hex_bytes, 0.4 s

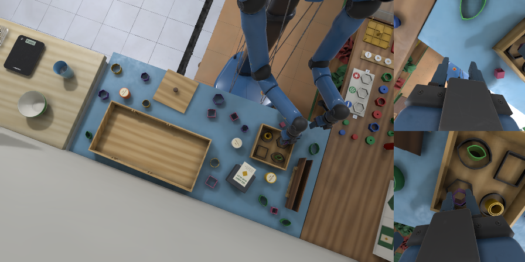R 501 1320 138, 4 96 -27, -99 0 -16, 29. L 667 1284 225, 1 99 -10, -99 -1 -16, 48. Base. Camera 1371, 0 99 15, 100 0 0

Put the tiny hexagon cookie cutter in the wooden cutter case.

7D97FB8A3800800800FD78008008008008008007D4800800800
